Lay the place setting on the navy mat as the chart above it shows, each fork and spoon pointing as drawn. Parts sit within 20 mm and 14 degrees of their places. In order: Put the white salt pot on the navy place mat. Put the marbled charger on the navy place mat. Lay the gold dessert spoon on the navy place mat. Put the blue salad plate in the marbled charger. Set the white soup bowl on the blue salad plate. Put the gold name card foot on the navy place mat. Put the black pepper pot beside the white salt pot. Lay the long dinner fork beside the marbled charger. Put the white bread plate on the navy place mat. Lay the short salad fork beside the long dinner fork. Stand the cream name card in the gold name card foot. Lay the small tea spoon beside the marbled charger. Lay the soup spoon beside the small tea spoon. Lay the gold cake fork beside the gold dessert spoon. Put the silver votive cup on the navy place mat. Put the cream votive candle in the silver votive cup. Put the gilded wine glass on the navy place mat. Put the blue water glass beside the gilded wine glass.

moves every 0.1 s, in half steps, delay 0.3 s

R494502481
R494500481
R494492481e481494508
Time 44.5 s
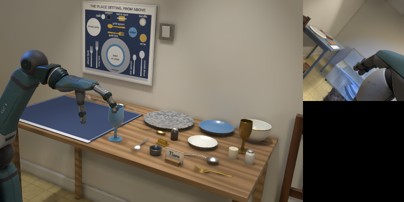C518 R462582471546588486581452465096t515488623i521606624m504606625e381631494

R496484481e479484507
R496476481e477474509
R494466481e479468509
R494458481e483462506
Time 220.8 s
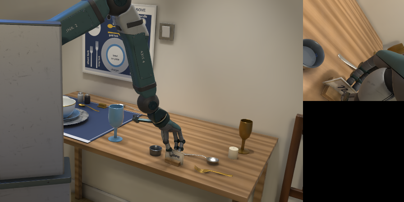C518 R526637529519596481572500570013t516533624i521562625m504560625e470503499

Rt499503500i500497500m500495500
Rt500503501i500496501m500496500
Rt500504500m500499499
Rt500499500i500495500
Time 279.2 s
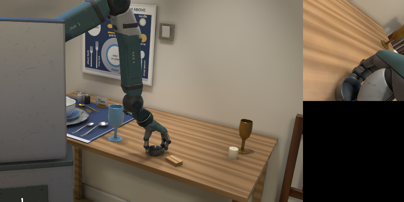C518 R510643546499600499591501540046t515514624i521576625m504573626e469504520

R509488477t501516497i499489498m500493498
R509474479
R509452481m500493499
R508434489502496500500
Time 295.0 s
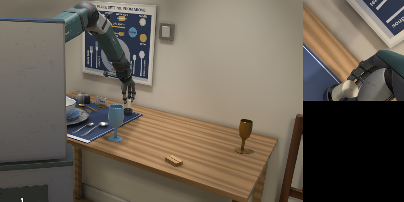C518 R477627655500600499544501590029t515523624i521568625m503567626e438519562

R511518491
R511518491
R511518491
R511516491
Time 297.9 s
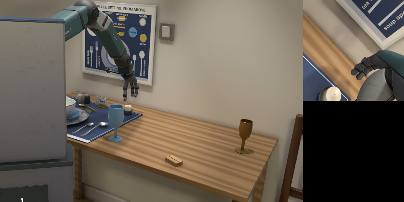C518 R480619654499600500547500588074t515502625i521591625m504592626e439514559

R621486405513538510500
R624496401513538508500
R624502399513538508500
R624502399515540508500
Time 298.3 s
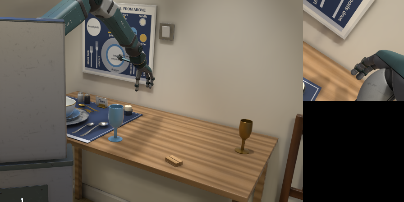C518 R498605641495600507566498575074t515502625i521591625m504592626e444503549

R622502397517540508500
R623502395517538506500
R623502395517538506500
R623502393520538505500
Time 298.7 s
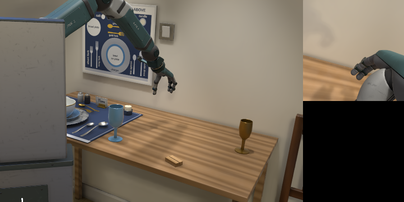C518 R522604623493598519586496551074t515502625i521591625m504592626e453502541

R621504393520538505500
R619502393520536505500
R619502393518534502500
R619502391518532502500
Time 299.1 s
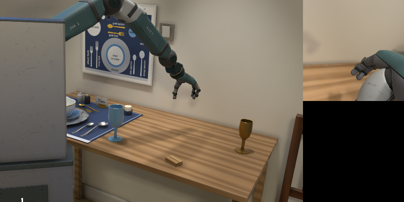C518 R546604606497594533597495522074t515502625i521591625m504592626e463506533

R617504390518532502500
R615502392518530500500
R613502392516528500500
R608502397514524500500
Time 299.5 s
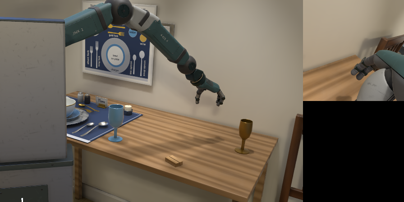C518 R573604586507589545600497491074t515502625i521591625m504592626e474516523

R599504404512522500500
R570508425510514499500
R541512447506506499500
R521508464
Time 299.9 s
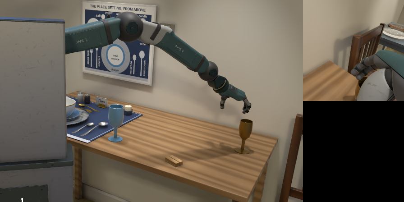C518 R596604568517584552595500469074t515502625i521591625m504592626e483531516

hold
R507502477
R507500477502498500500
hold
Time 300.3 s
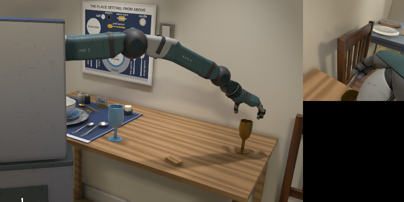C518 R603606563520582553593501464074t515502625i521591625m504592626e485538515

R505504478
R501520474
R500538470
R502552472502498500500
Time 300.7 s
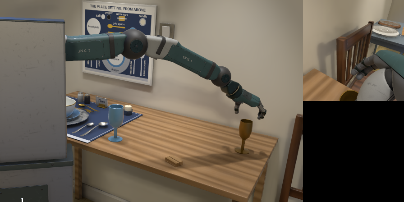C518 R603606562520582553593500464074t515502625i521591625m504592626e485538514

R505556476
R505546478502498500500
R505530478
R505514478
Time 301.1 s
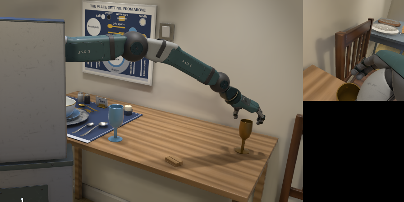C518 R602614561521582553593500464074t515502625i521591625m504592626e485543514

hold
hold
Rt500505500i500495500m500495500
hold
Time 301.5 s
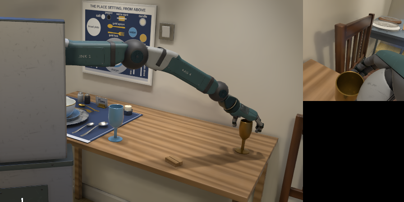C518 R602620561521582553593500463074t515502625i521591625m504592626e486546514

Ri500495500m500495500
Rt500504500i500495500m500495500
Rt500504500i500495500m500495500
Rt500504500i500495500m500495500
Rt500504500i500495500m500495500
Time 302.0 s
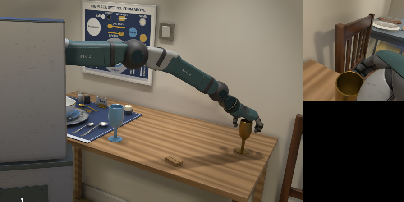C518 R602620561521582553593500463065t515506625i521586625m504587626e486546514

Rt500504500i500495500m500495500
Rt500504500i500495500m500494500
Rt500504500i500495500m500494500
Rt500499500i499500500m500494500
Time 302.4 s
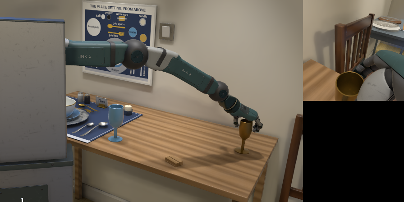C518 R602620561521582553593500463054t515511625i521580625m504581626e486546514

Rt500504499i500498499m500499499
Rt500511499i500495499m500498499
Rt501517498i500491499m500497499
R505498480t501516498i499491499m500495499
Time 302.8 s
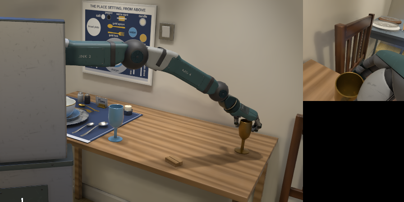C518 R602620561521582553593500463048t515512625i521576625m504575626e486546514

R505488480t501517497i499489498m500493498
R505474480
R501452480t501516498
R496432483i500489498
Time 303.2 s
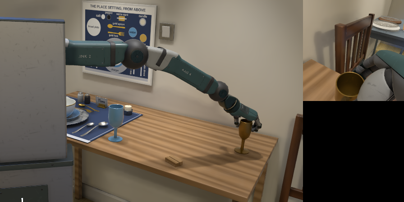C518 R602619561521582553593500463045t515515624i521575625m504576626e486546514

R474418495502494500500
R451418508502492500500
R427434521502488502500
R412460529502486502500
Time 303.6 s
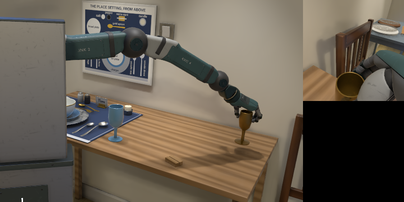C518 R601608562521582553593500464045t515515624i521575625m504575625e484537514

R403482536502484502500
R396494539502484502500
R394500541502482502500
R394502543502482502500
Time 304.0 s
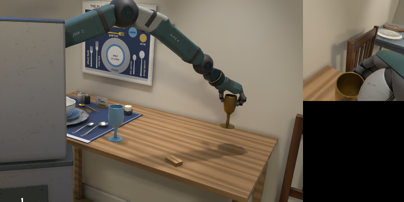C518 R583595571517582554596499471045t515515624i521574625m504575625e476513516

R396502543502480502500
R396502543500480502500
R396502543502480502500
R398502543502480502500
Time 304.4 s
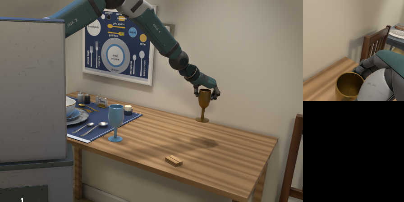C518 R558595583511582556598500482045t515515624i521574625m504575625e465499521

R397502545502478502500
R397502545500476502500
R397502545500476502500
R399500545502476502500
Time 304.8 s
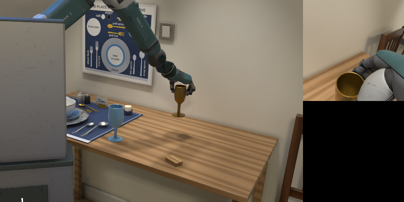C518 R533595596503582557600500495045t515515624i521574625m504575625e455491525

R399500547502476502500
R399502547502476502500
R401502548502476502500
R401504548502476502500
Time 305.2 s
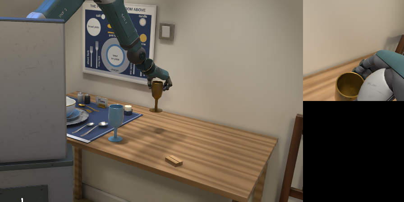C518 R508595608494582556599500512045t515515624i521574625m504575625e445486529

R403512548502476502500
R405528546500476502500
R422558538500478502500
R446580527502484502500
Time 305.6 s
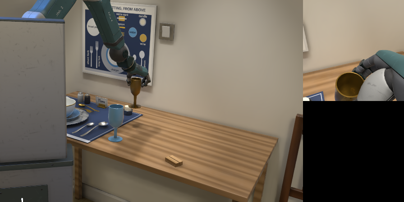C518 R481596622483582554595500530045t515515624i521574625m504575625e434484534

R474578513502490502500
R496558499
R509530493
R513510492
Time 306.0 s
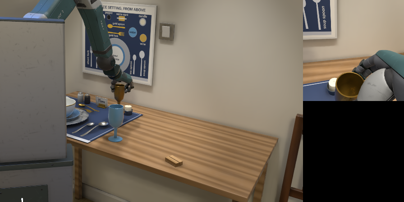C518 R467609630477582552591500541045t515515624i521574625m504575625e433490543

R513502490
hold
hold
R519504496
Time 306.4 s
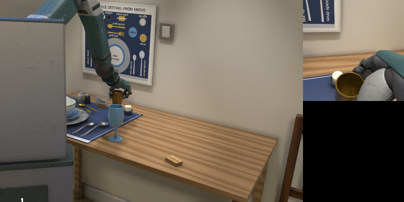C518 R465615630476582552591500541045t515515624i521574625m504575625e434495548

R524512501
R522516499
R517516492
hold
hold
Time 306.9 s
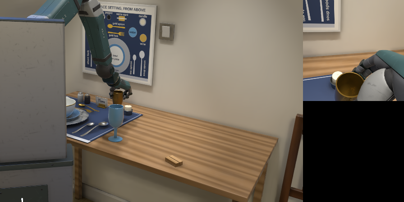C518 R466616632476582552591500541045t515515624i521574625m504575625e435497549

hold
R513502490t501509499i499495499m500497499
Rt499500500i500499500m500499500
Rt500498500i500502500m500502500
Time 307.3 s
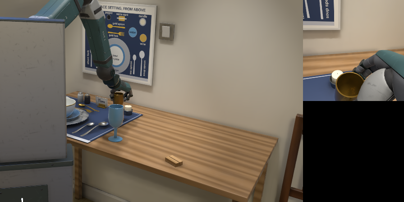C518 R467618632476582552591500541045t515515624i521574625m504575625e435498550

Rt500496500i500504500m500504500
Rt501491500i500512500m500512500
Rt501482500i500520500m500520500
Rt500487500
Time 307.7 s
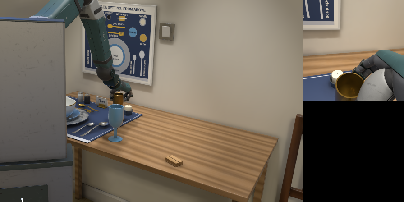C518 R467618632476582552591500541048t514512624i521575625m504576625e435498550

hold
hold
hold
hold
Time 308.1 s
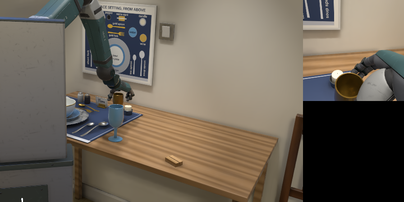C518 R467618632476582552591500541082t515497625i521594626m504594626e435498550

hold
R513492490
R513480490t500501500
R513458490
R515430490
R514414470495494495500
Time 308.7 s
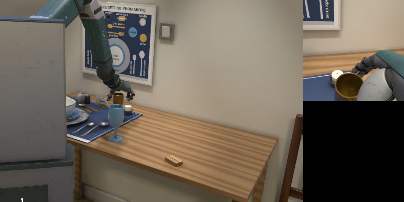C518 R467617632476582552591500541086t515496624i521597625m504597625e435498550

R513412433485486488500
R513430399476478481500
R515464373469472474500
R514490361463466473500
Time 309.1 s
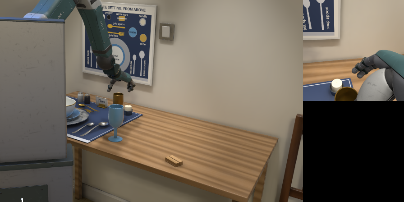C518 R467604630477584550591500542085t515497624i521597625m504597625e431488542

R515498357459464474500
R517506357463466477500
R518518359468470482500
R519532387476478487500
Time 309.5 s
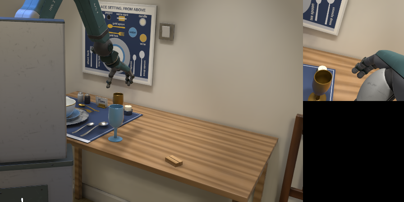C518 R467594603488597523578495562085t515497624i521597625m504597625e424473521

R519544430487488494500
R519540462494494499500
R519522476
hold
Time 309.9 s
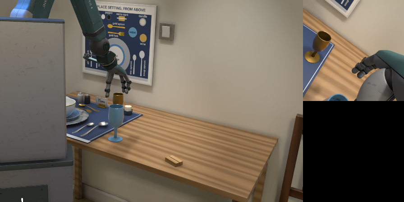C518 R467598580499600502566499575085t515497624i521597625m504597625e423471514

hold
hold
R518520484
R518540482
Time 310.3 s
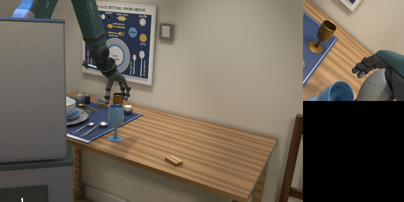C518 R467603577500600499564501577085t515497624i521597625m504597625e425472517

R518554482
R518556484
R518546484
R516530484
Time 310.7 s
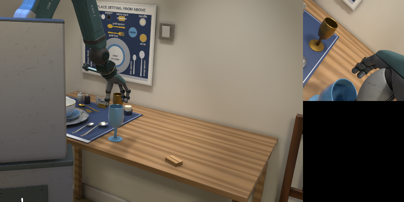C518 R467608577500600499564501576085t515497624i521597625m504597625e430476522

R514514482
hold
R516502484
hold
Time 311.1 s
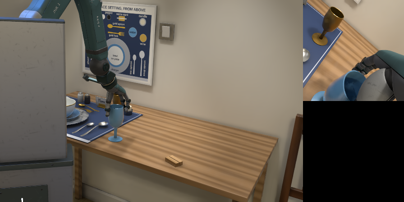C518 R468617577500600499565501576085t515497624i521597625m504597625e435480527

Rt500505500i500495500m500495500
hold
Rt500504500i500495500m500495500
Rt500504500i500495500m500495500
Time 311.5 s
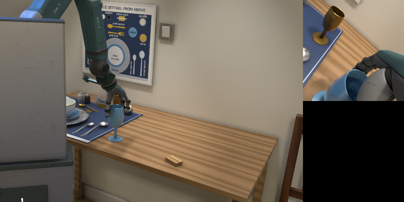C518 R468617577500600499565501576084t515497624i521596625m504597625e435480528

Rt500504500i500494500m500495500
Rt500504500i500495500m500495500
Rt500504500i500495500m500495500
Rt500504500i500495500m500495500
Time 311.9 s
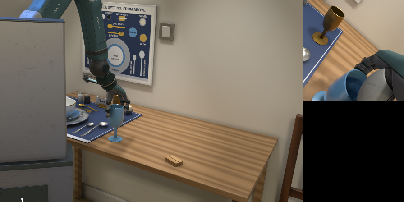C518 R468617577500600499565501576073t515503625i521590625m504591625e435480528

Rt500504500i500495500m500495500
Rt500504500i500495500m500495500
Rt500499500i500500501m500495500
Rt500501500i500499500m500499500
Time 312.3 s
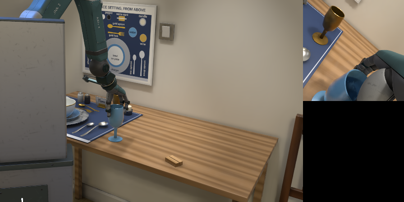C518 R468617577500600499565501576061t515507625i521583625m504584625e435480528

Rt500507500i500496500m500499500
Rt501514499i500492499m500497499
R516498484t501518499i500490499m500495499
R516490484t501516499
R516476484t501517499i499488499m500493499
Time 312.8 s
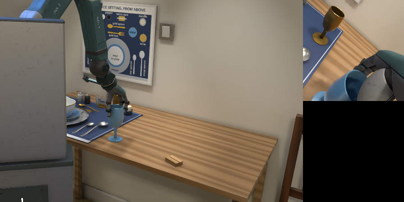C518 R468617577500600499565501576057t515509624i521581626m504581626e435480528

R516456484t501517498
R516434486
R516406488
R515384490
